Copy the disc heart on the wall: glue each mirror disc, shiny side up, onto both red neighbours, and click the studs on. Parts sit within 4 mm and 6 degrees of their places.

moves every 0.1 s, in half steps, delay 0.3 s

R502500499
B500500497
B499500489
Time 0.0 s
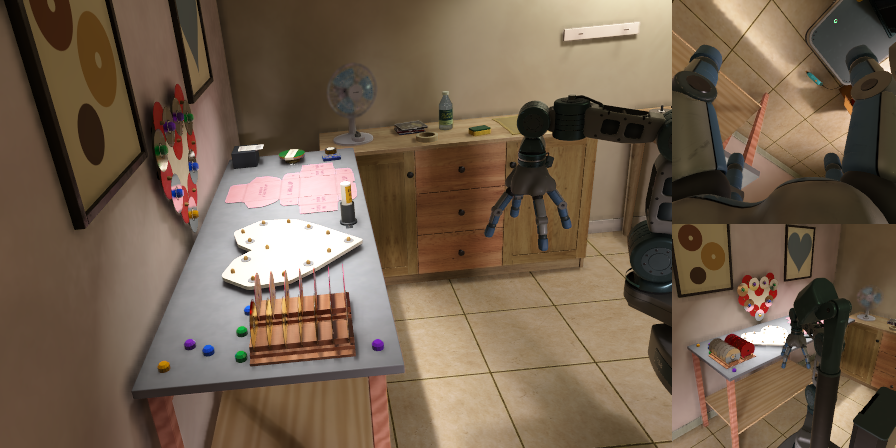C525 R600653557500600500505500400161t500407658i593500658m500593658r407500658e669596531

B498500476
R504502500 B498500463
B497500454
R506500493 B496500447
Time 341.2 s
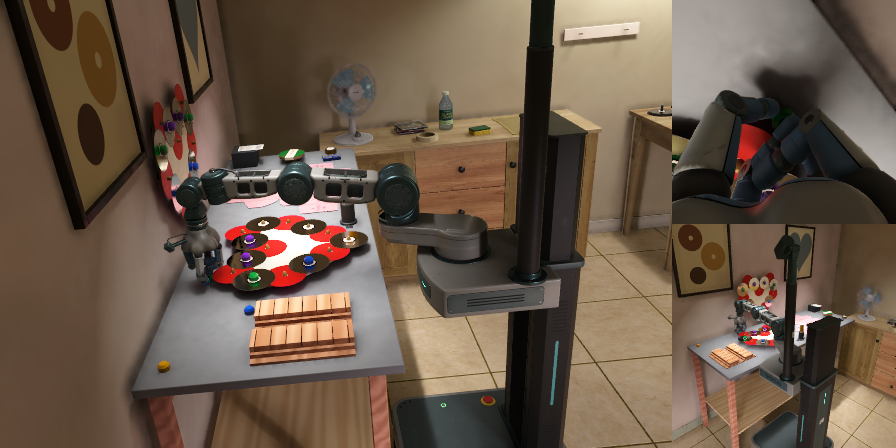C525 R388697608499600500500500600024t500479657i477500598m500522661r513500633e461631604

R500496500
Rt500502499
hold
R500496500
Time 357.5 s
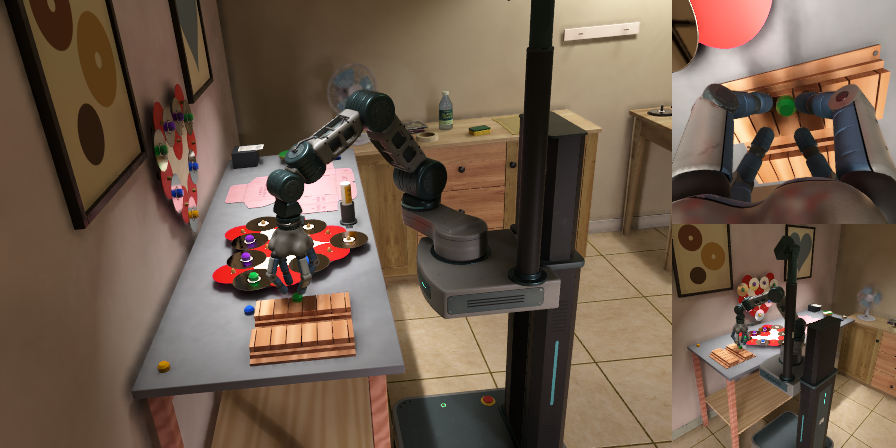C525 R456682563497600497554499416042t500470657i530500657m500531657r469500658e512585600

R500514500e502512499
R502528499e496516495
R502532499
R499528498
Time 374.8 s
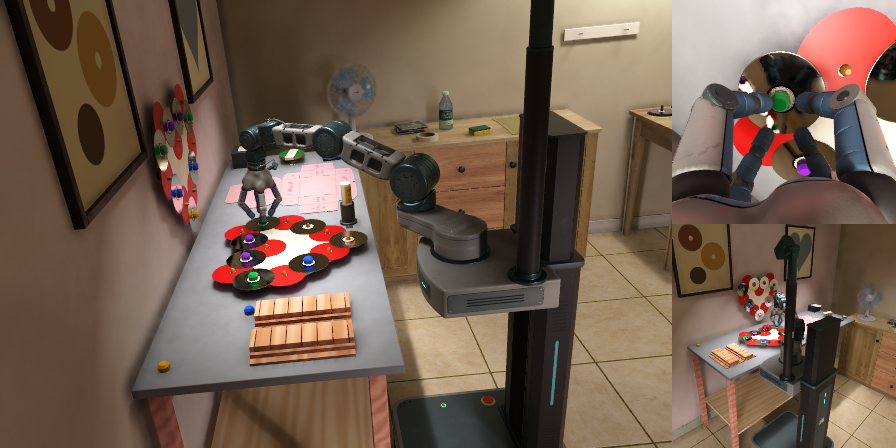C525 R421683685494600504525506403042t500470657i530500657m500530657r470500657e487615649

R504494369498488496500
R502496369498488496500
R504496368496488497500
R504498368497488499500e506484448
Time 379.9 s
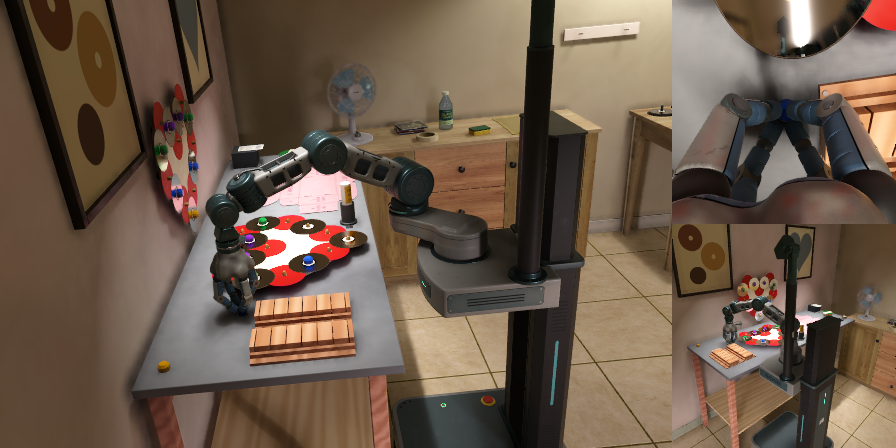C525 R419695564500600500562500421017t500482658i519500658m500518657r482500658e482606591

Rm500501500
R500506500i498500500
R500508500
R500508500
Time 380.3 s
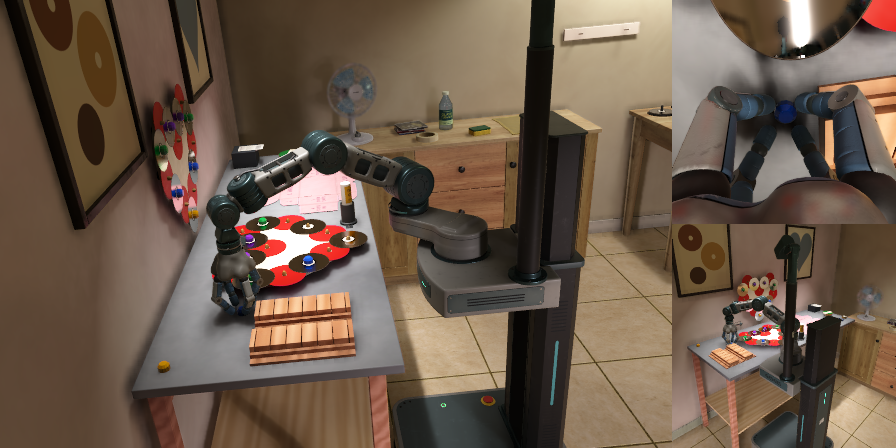C525 R419696564500600500562500421034t500473657i529500658m500526657r473500658e482607591

R500506500
R500504500
hold
hold
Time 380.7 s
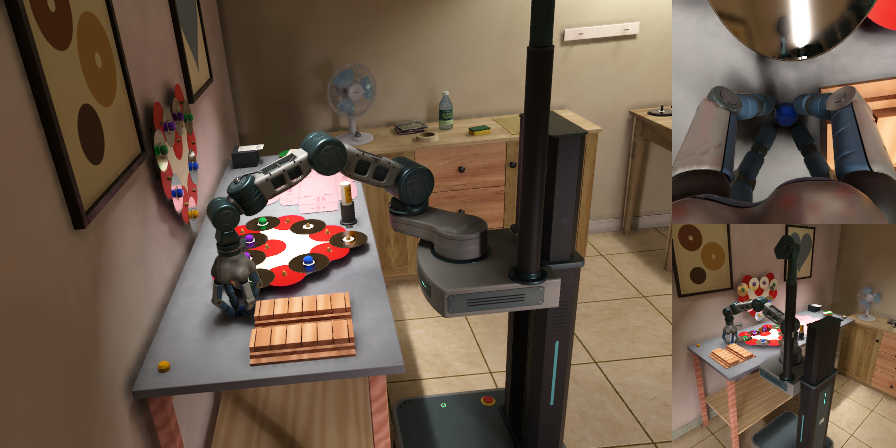C525 R419697564500600500562500421035t500473657i527500657m500527657r473500658e481607591

hold
Rt500505500i495500500m500495500r505500500
hold
Rt500505500i495500500m500495500r505500500
Rt500505500i495500500m500495500r506500500
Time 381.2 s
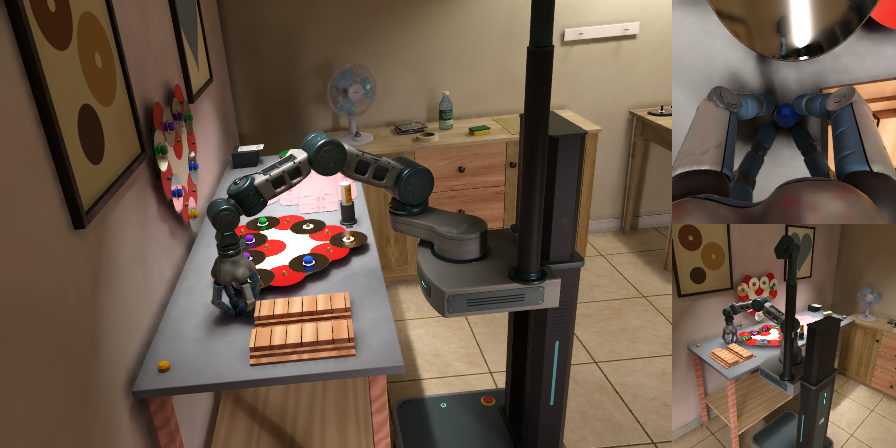C525 R419698564500600500562500421035t500473657i527500657m500527657r473500658e481607591

Rt500505500i495500500m500495500r505500500
Rt500500499i499500500m500500499r503500500
Rt500504498i494500497m500494497r506500497
Rt500508496i488500494m500488494r512500494
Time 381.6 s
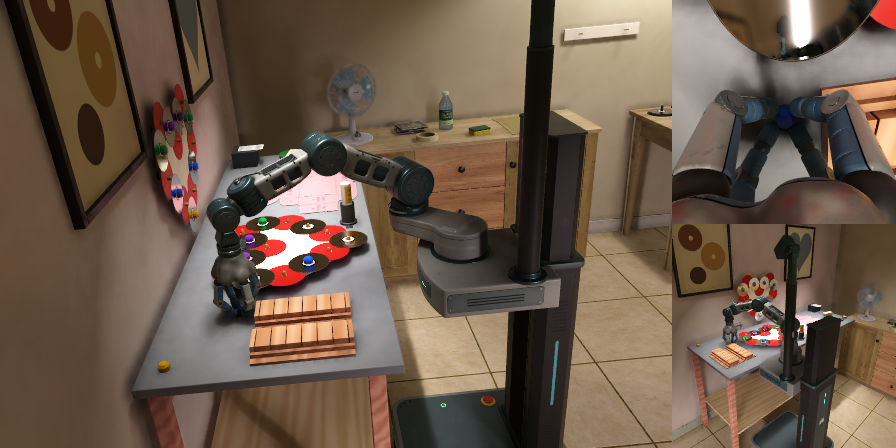C525 R419698564500600500562500421023t500479658i522500658m500521658r479500658e481607591

Rt500511495i484500491m500483492r516500491
Ri484500492
hold
Rt500509496m500485493
hold
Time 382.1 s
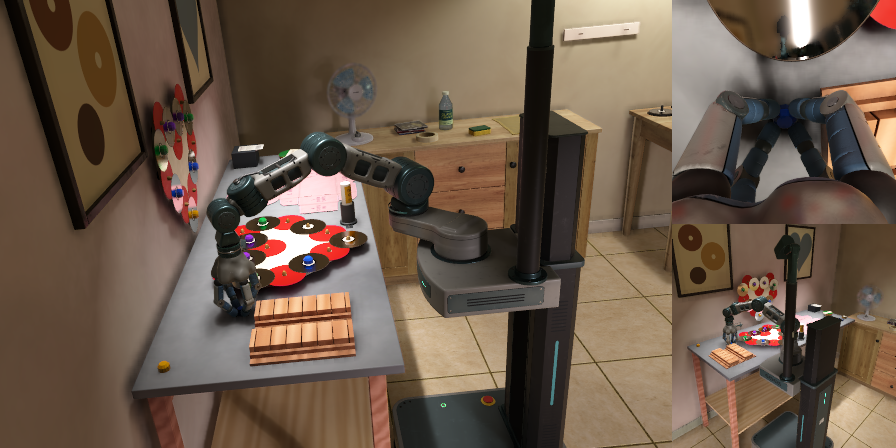C525 R419698564500600500562500421021t500481657i520500657m500520657r481500657e481607591

R500496500
R500478500
R501458502e509486505
R505438515e518476516
R514432533500502500500e526470527
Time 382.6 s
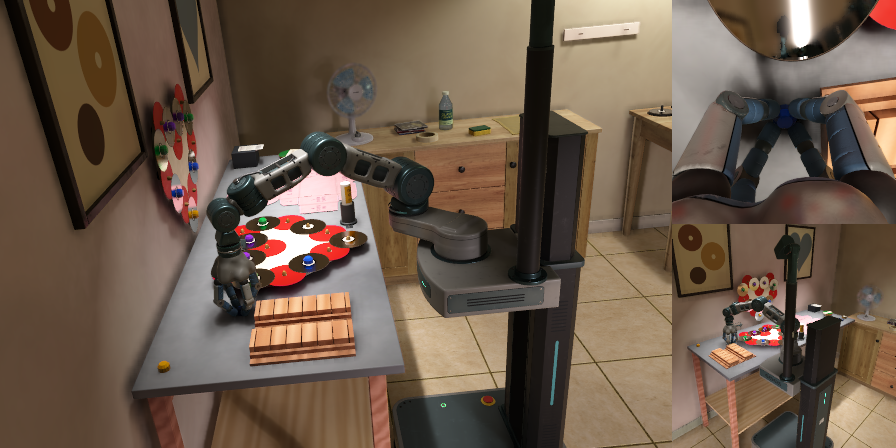C525 R419697564500600500562500421021t500481657i520500657m500520657r481500657e481607591

R526448569500506500500
R538474604500510500500
R543486623499510498500
R546488624499510498500
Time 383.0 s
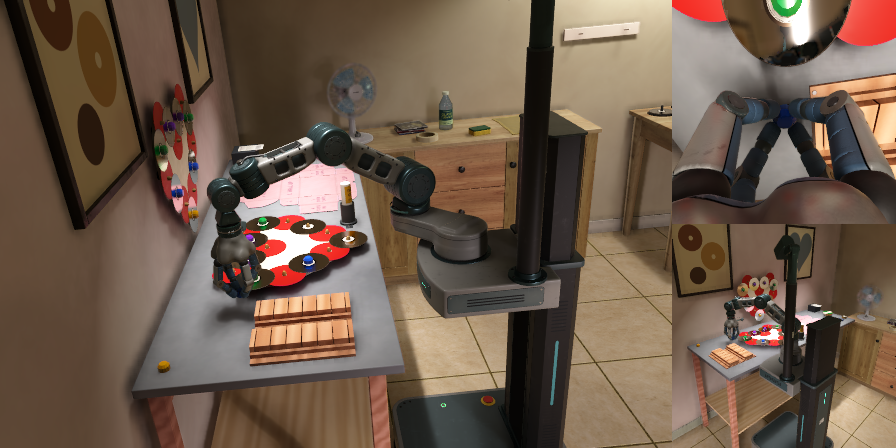C525 R421684569500600500561500421021t500481657i520500657m500520657r481500657e485602594

R545490623500510500500
R545492623502510499500
R546494624501510497500e547488562
R543496623500510500500
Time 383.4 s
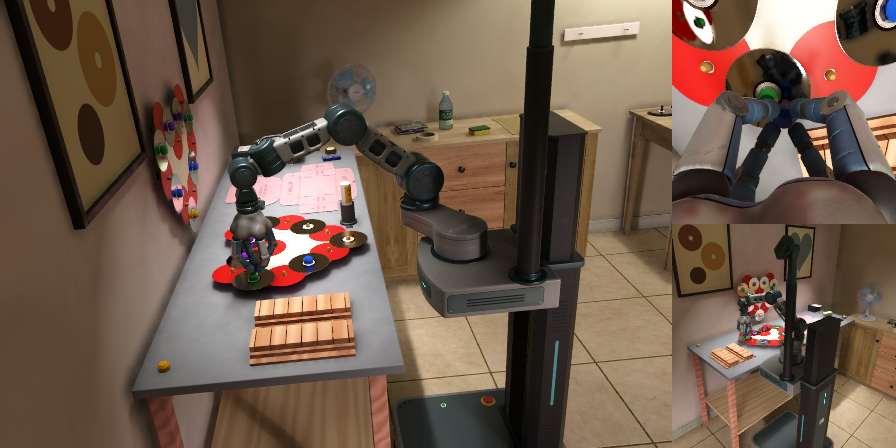C525 R430681595500600500555500416021t500481657i520500657m500520657r481500657e496595609

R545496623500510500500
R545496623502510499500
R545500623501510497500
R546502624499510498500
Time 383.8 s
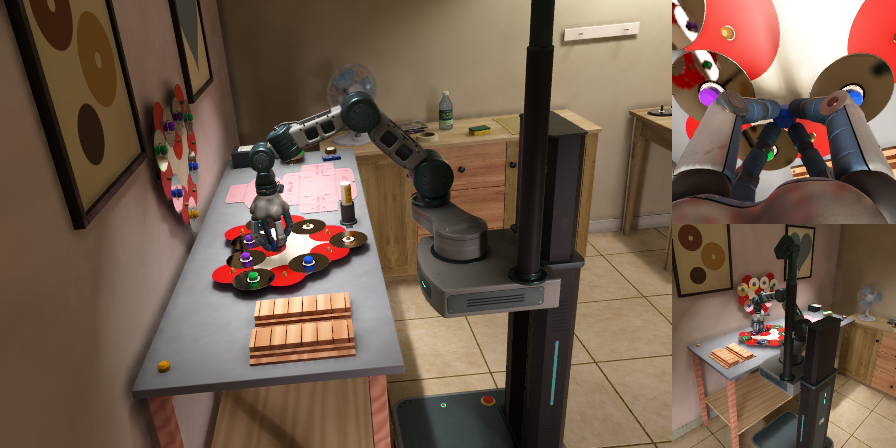C525 R440680622499600500549500413021t500481657i520500657m500520657r481500657e507591622

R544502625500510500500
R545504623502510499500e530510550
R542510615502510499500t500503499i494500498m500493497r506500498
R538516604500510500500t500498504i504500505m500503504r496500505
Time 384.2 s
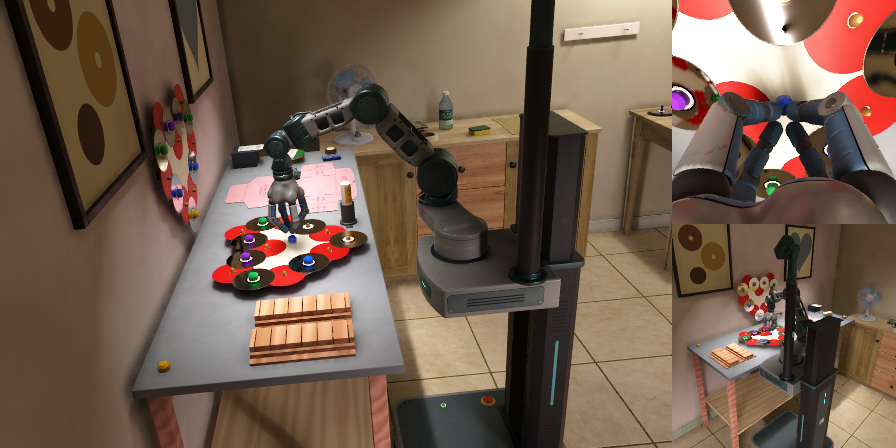C525 R449680648500600499542499409007t500487654i512500653m500512654r489500653e514589633

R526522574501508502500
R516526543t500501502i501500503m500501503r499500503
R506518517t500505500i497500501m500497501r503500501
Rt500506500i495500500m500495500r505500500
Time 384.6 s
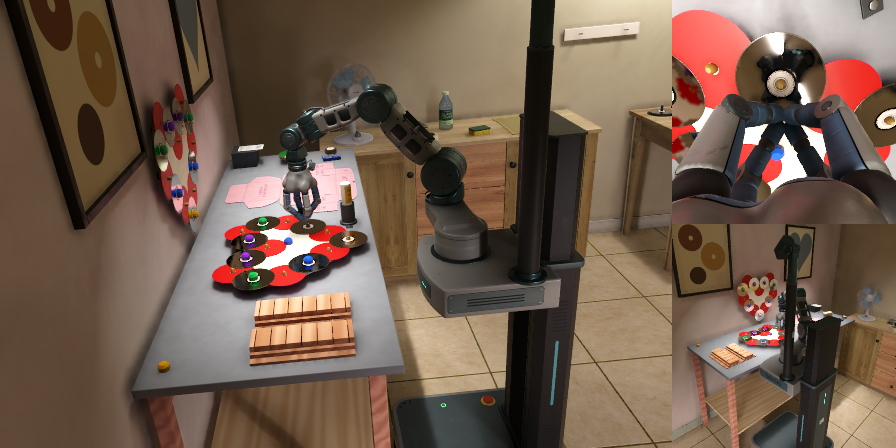C525 R457682669500600499536499407006t500487655i511500654m500512655r489500654e520591644

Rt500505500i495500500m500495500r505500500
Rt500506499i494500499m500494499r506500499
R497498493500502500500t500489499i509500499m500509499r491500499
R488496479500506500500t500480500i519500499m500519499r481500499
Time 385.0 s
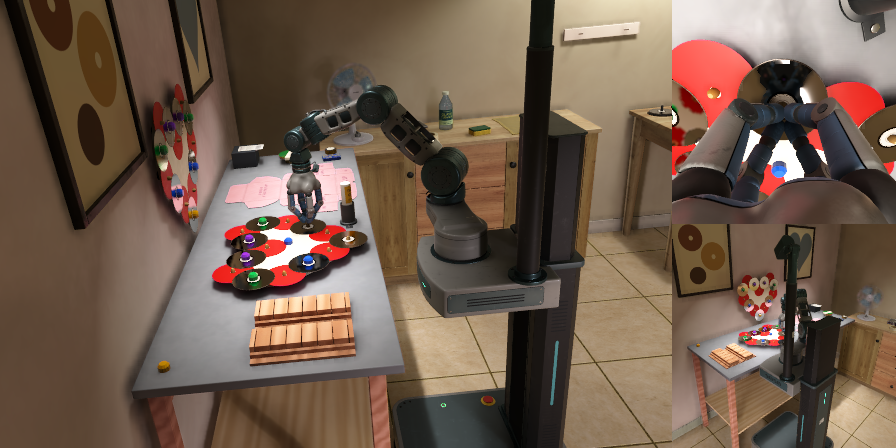C525 R459686675500600500535500406005t500489658i512500658m500512658r488500658e520593647

R477494456500512500500t500483499i518500499r482500499
R462492429500520500500t500490499
R453494416500524500500
R449498411500524500500
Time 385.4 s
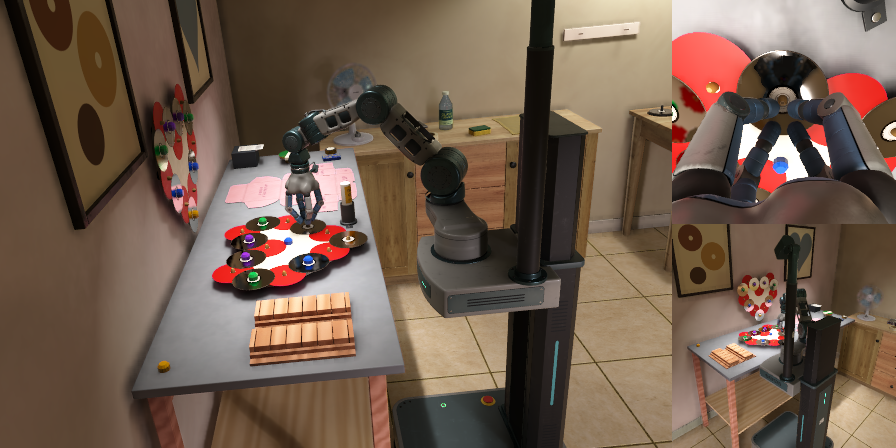C525 R458685672500600500532500405028t500475659i523500658m500523658r478500658e519592646

R456500421500522500500
R468502442500516500500
R484502466500508500500
R493502486
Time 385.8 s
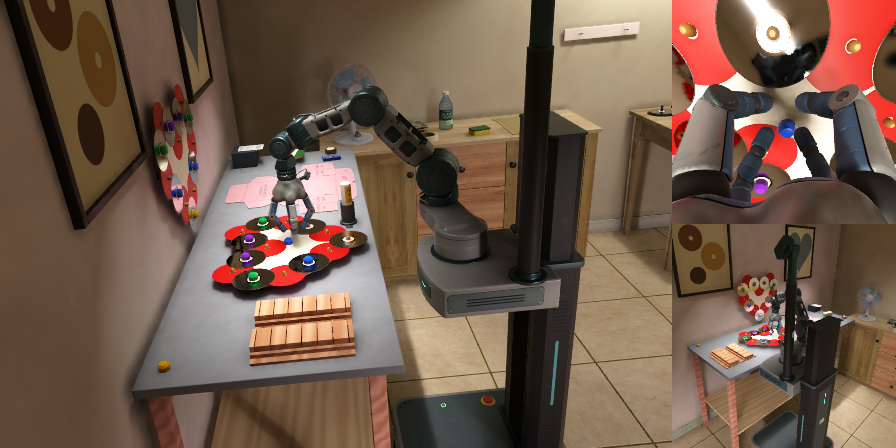C525 R448684655500600500515500401042t500470657i530500658m500531658r470500658e514591639

hold
hold
R501512502496502506500
R504524503494502510500
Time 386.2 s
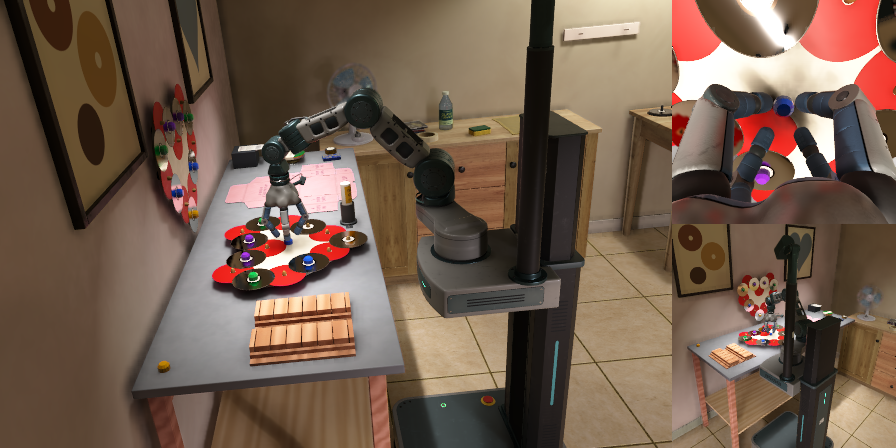C525 R445685648500600501509501400042t500470657i530500658m500531658r470500658e510591635

R504528505497500508500
R501526502
R499516498
hold
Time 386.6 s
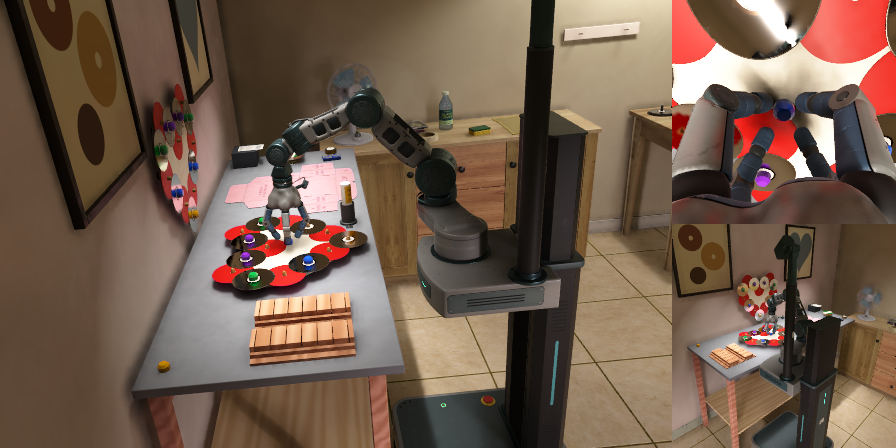C525 R445688649496600498509498400042t500470657i531500658m500531658r470500658e511592636

hold
hold
Rt500505500i495500500m500494500r506500500
hold
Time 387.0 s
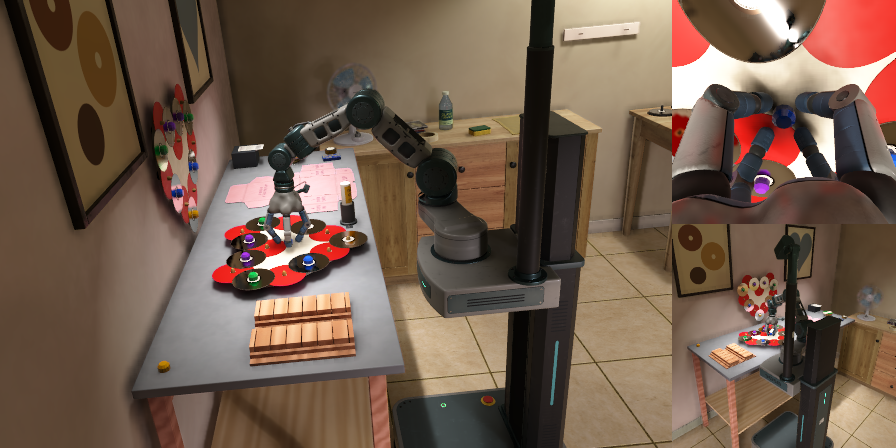C525 R445691649495600498509499400042t500470657i531500658m500531658r470500658e511592636

Rt500505500i494500500m500494500r506500500
Rt500505500i494500500m500494500r506500500
Rt500505500i494500500m500494500r506500500
Rt500505500i494500500m500494500r506500500
Rt500501500i498500499m500498499r502500499
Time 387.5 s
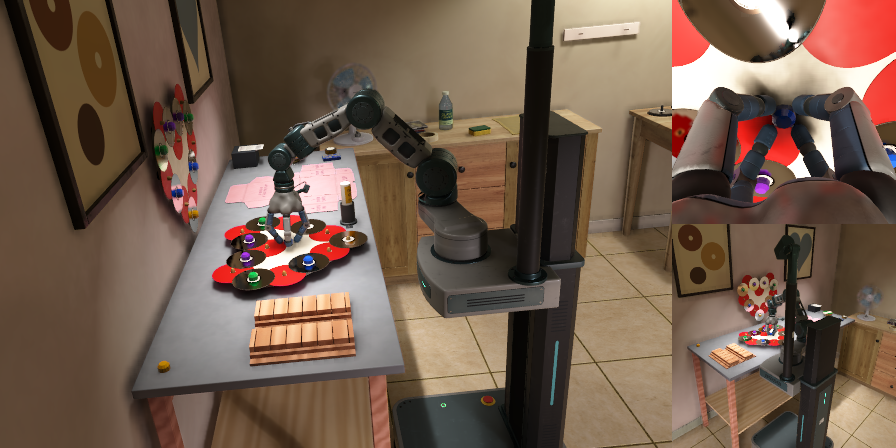C525 R445691649495600498509499400031t500475657i525500658m500525658r476500658e511592636

Rt500504498i493500496m500492496r508500496
Rt500508496i487500493m500486493r513500493
Rt500510495i484500492m500484492r516500492
hold
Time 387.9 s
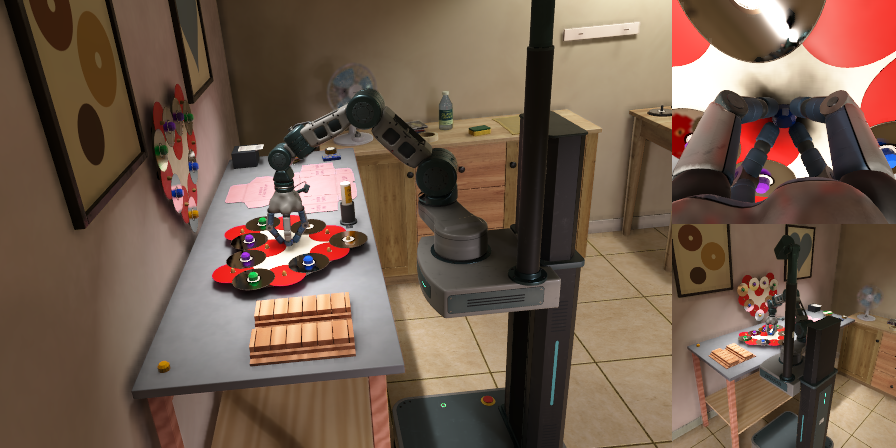C525 R445690649495600498509499400025t500478658i522500658m500522658r479500658e511592636

hold
R500484500500500496500
R502468504501500493500
R508464516503500492500e507498501
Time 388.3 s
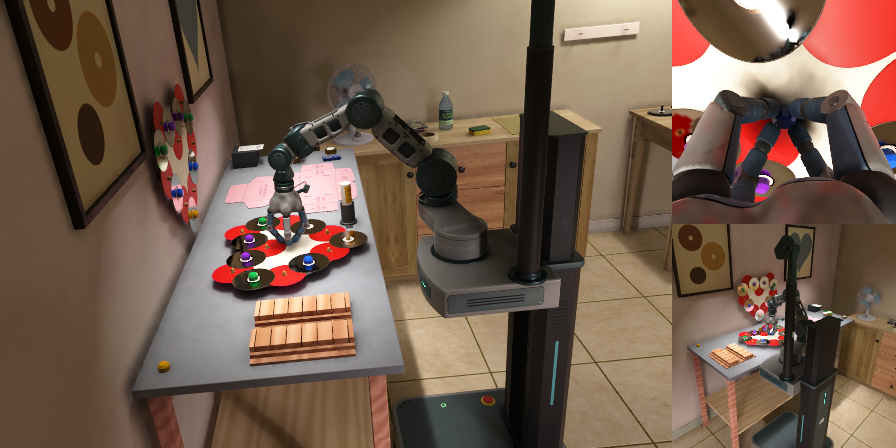C525 R445691649495600498509499400022t500480657i521500657m500520657r480500657e511592636

R518470533
R527482552501500497500
R531492561
R535500563
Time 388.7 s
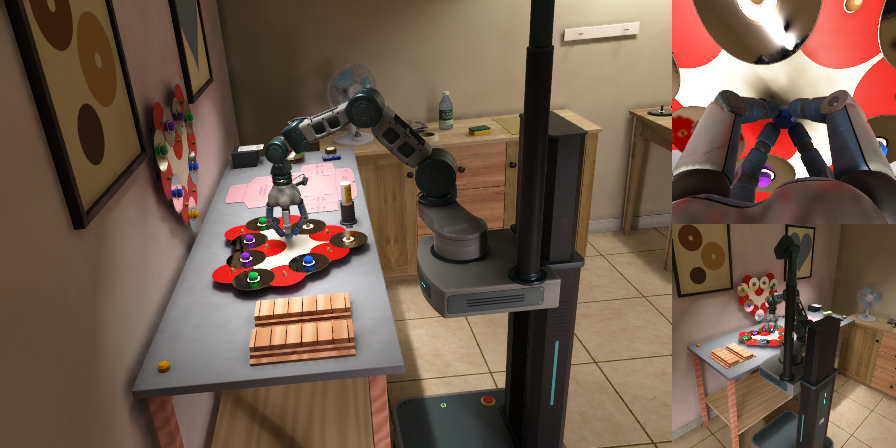C525 R446685651499600500509500400022t500480657i521500657m500520657r480500657e512592636

R537500564
R536500562
R532502558
R524510542
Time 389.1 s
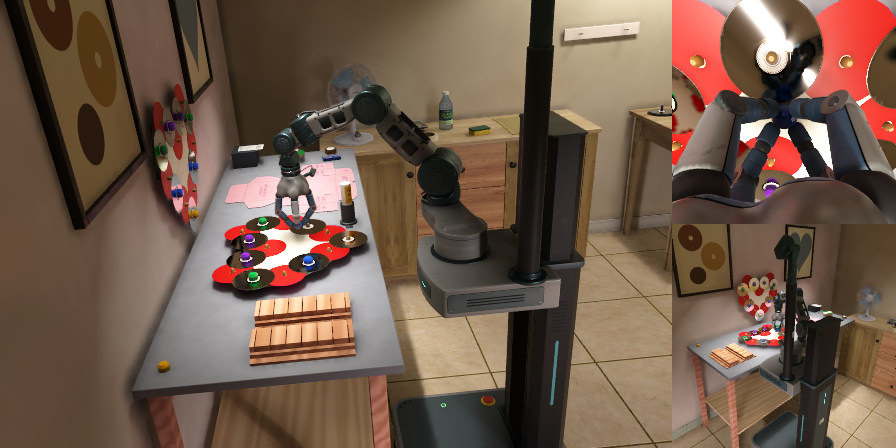C525 R453683664500600500509500400022t500480657i521500657m500520657r480500657e516591641

R513516523
R504514509
hold
hold
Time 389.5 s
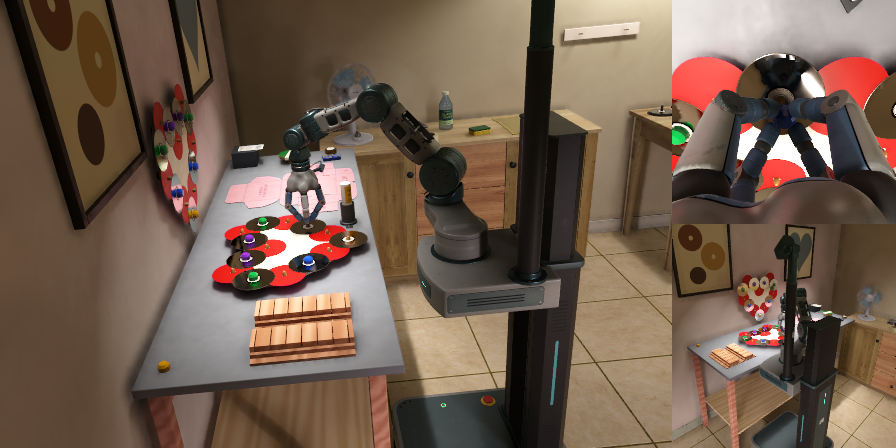C525 R459684674500600499509499400022t500480657i521500657m500520657r480500657e520591646

hold
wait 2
R499508503t500513493i478500488m500478487r522500487
R496518506t500517491i474500485m500473484r527500484
R496522506i473500485m500473484r527500484
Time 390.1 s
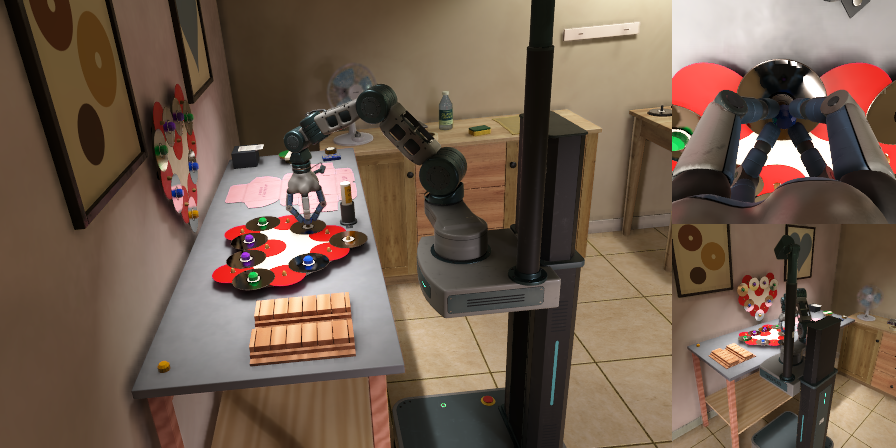C525 R459686675500600500509500400022t500480657i521500657m500520657r480500657e520592647

R499522503
R500520500m500473484
R500520500
R500526500
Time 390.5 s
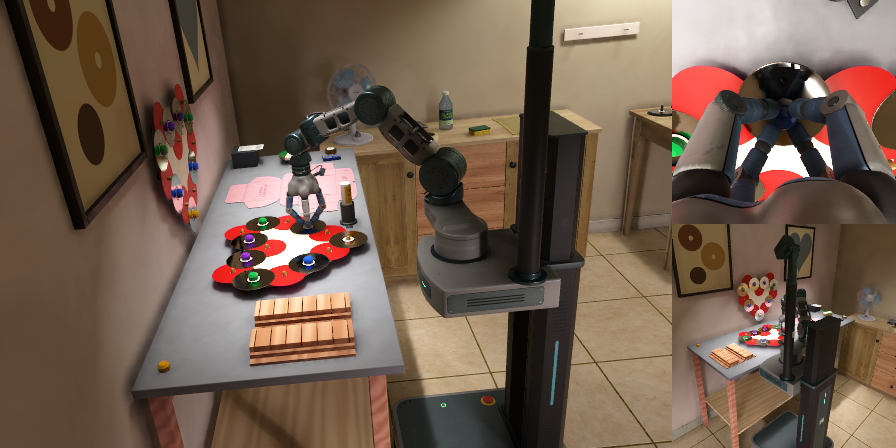C525 R459688676500600500509500400021t500480656i520500657m500520657r481500657e518593648

R500532500
R500532500
R500532500
hold
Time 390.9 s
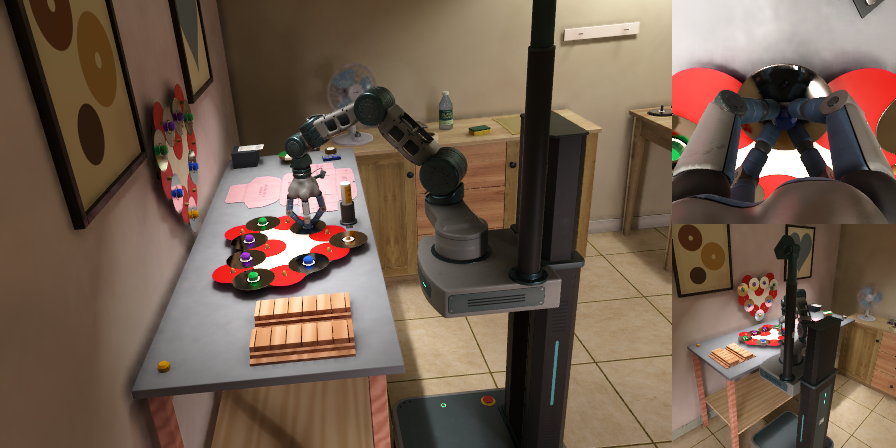C525 R459690676499600500509500400020t500480656i520500657m500519657r481500657e518594648

hold
R500522500
R500510500
R500502500
R500494500
R500494500
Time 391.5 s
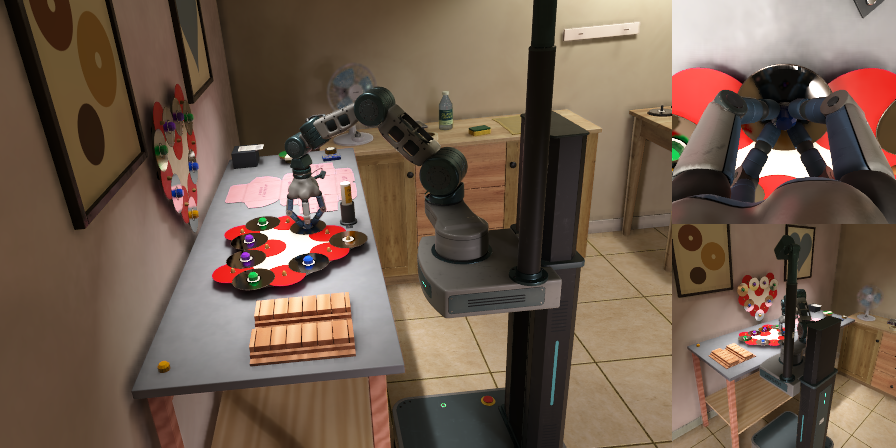C525 R459690676499600500509500400020t500480656i520500657m500519657r481500657e518594648

R500494500
hold
hold
Rt500512494i479500489m500479489r521500489
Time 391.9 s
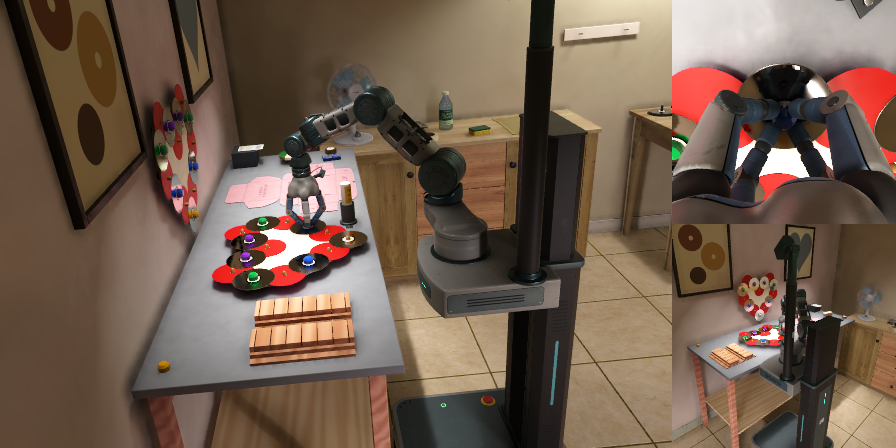C525 R459690676500600500509500400020t500480656i520500657m500520657r481500657e518594648

Rt500504498i493500497m500493497r507500497
Rt500499500i501500500m500501500r499500500
Rt500497500i503500500m500503500r497500500
Rt500497500i503500500
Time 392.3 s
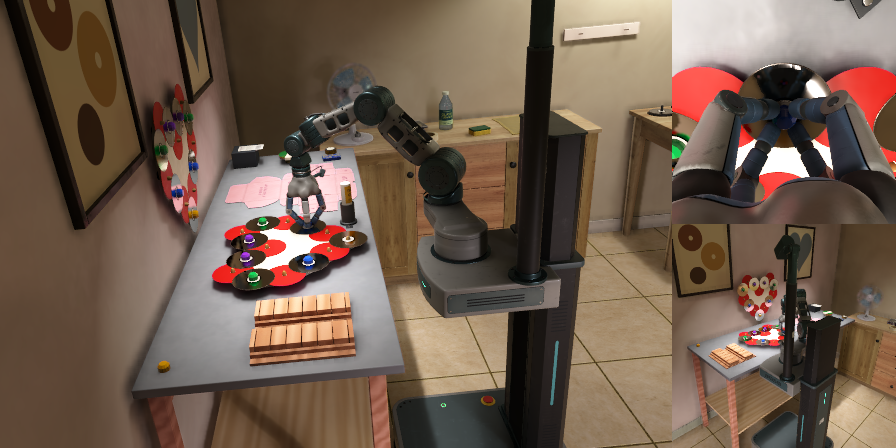C525 R459689676500600500509500400021t500480656i520500657m500520657r481500657e518593648

Rm500502499
Rt500499500m500502500r498500500
Ri501500500m500502500r497500500
Rt500499500i501500500m500502500
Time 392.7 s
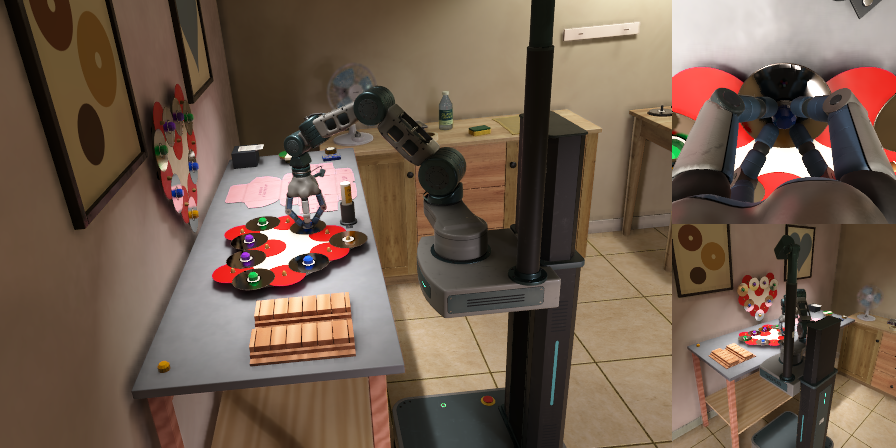C525 R459689676500600500509500400027t500477656i523500657m500523657r478500657e518593648

R500502500t500498501i501500500
R500504500i501500500r499500500
hold
hold
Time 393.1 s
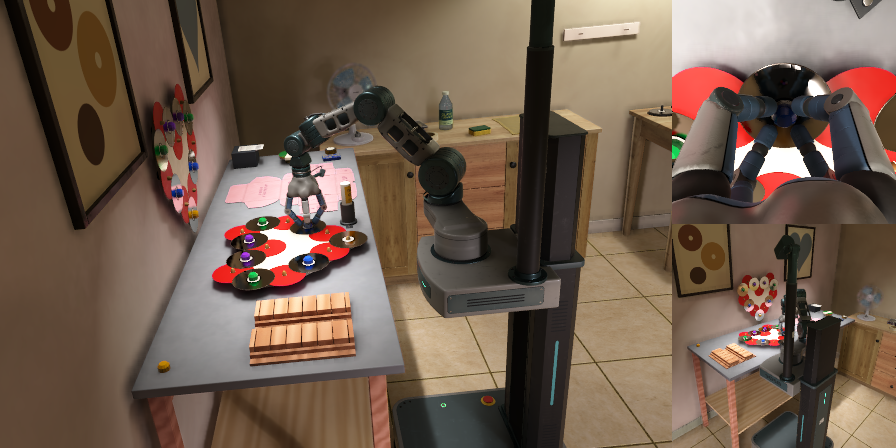C525 R459689676500600500509500400030t500476657i525500657m500525657r475500657e518593648

hold
Rt500505500i496500500m500496500r504500500
hold
Rt500505500i496500500r504500500
Rt500505500i495500500m500496500r504500500
Rt500500499i500500501m500501500r504500500
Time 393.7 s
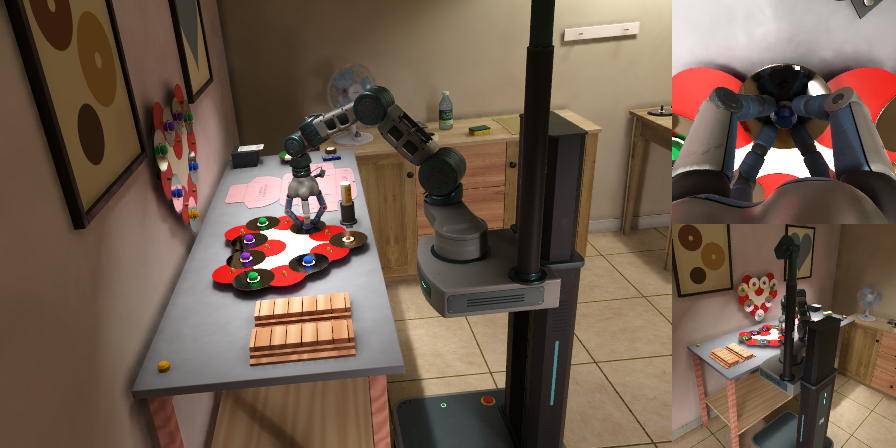C525 R459690676500600500509500400031t500475657i525500657m500525657r475500657e518594648

Rt500502499i498500499m500499499r501500499
Rt500505497i493500496m500493497r506500497
Rt500508497i488500494m500488495r510500495
hold
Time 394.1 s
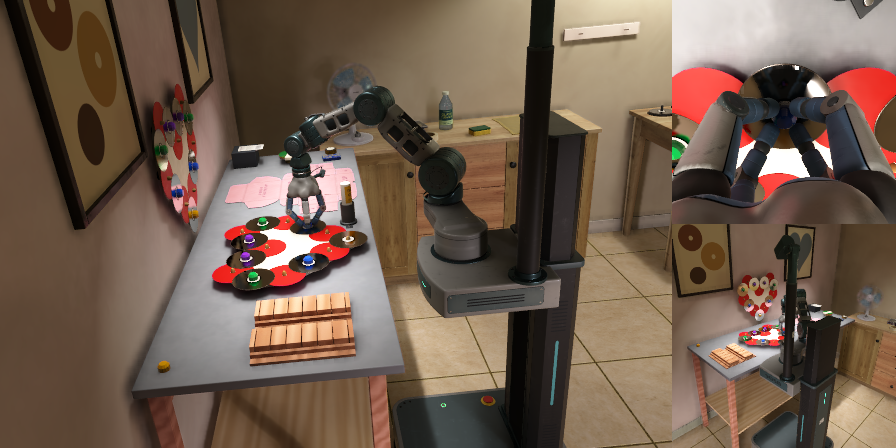C525 R459690676500600500509500400024t500479658i522500658m500522658r479500658e518594648

hold
R499498498t500507497r510500495
R499494498i489500495
R500494500
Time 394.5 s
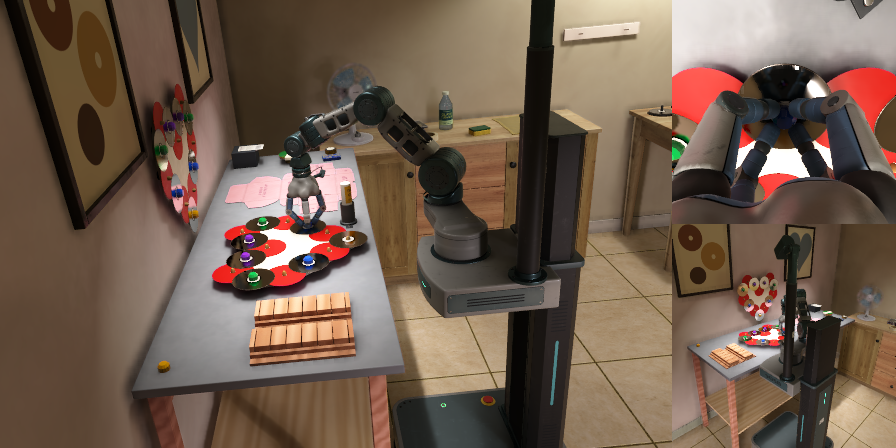C525 R459690676500600500509500400022t500480657i521500657m500521657r480500657e518594648

R500496500t500508497i488500495m500489495r510500495
Rr511500495
hold
hold
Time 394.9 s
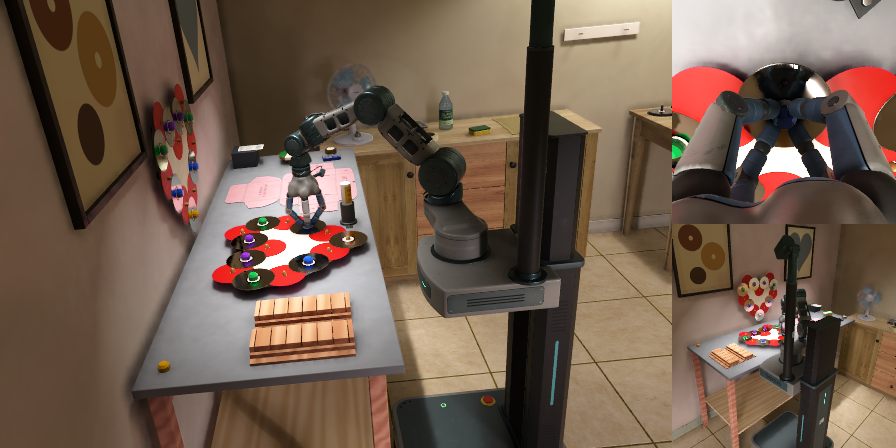C525 R459689676500600500509500400022t500480657i521500657m500521657r480500657e518593648

R500502500t500504499i494500498m500494498r505500498
Rt500500499i500500499m500499500r499500500e504510503
Rt500498500i502500500m500502500r498500500
Rt500496500i504500500m500504500r496500500
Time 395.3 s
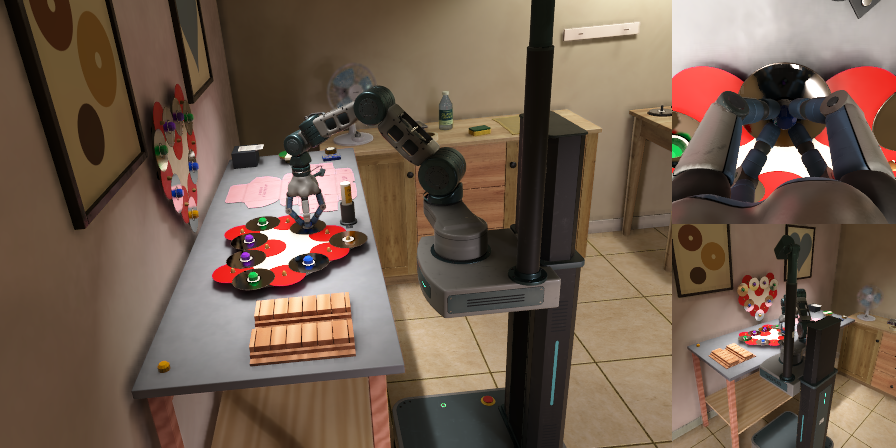C525 R459689676500600500509500400021t500481657i520500657m500521657r480500657e518593647

hold
Rt500497500r498500500
Rt500505500i495500500m500496500r504500500
Rt500505500i495500500r504500500
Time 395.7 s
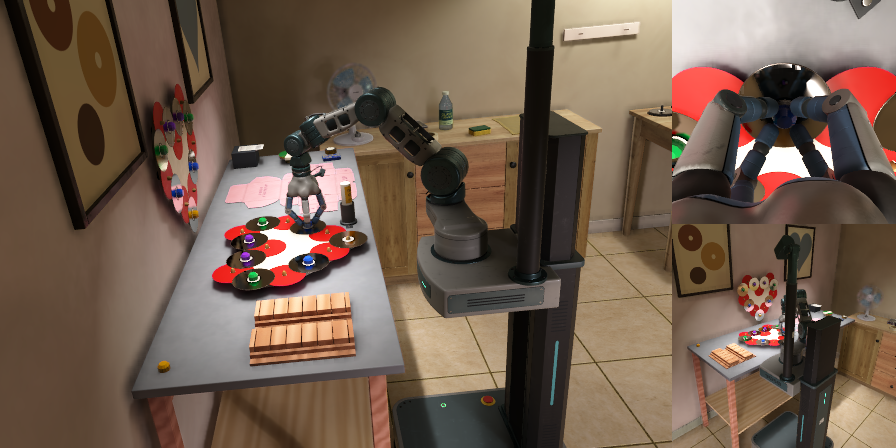C525 R459689676500600500509500400028t500477658i524500657m500524657r477500657e519594648

Rt500505500i495500500
Rt500500499i499500500m500496501r504500501
Rt500500499i500500499m500501500r504500500
Rt500505498i494500497m500495498r504500498
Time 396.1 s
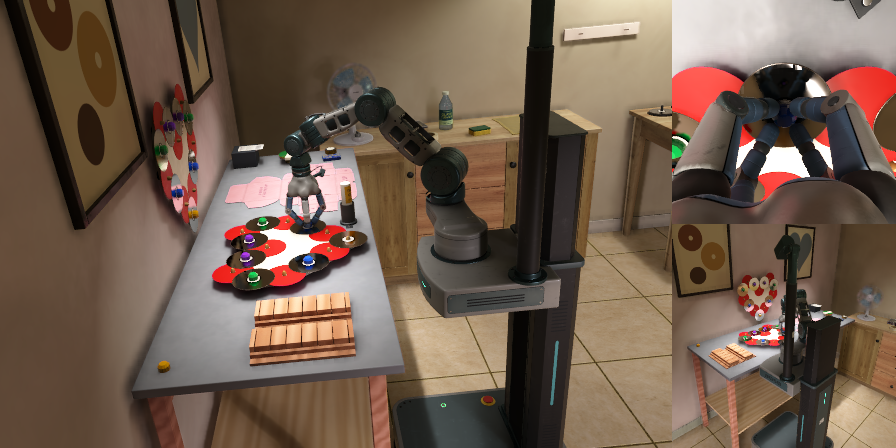C525 R459689676500600500509500400023t500480658i522500658m500522657r479500657e519594648

Rt500512495i482500492m500485492r513500492
Rt500515493i476500488m500478488r520500488
R500502500i478500489
R499508498t500510495i483500492m500484492r514500493
